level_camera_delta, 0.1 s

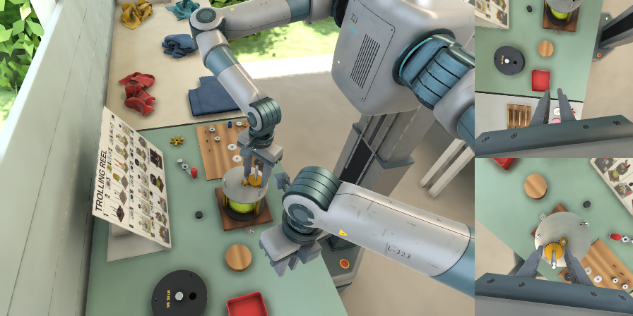R 82 728 573, 0 100 0, -76 0 65, 56. L 121 609 243, 0 100 0, 89 0 46, 19. Base. Camera 874, 2 74 67, 100 -3 0

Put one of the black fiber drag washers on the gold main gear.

R500462499500500500500 L500500500500500500500 B500500500
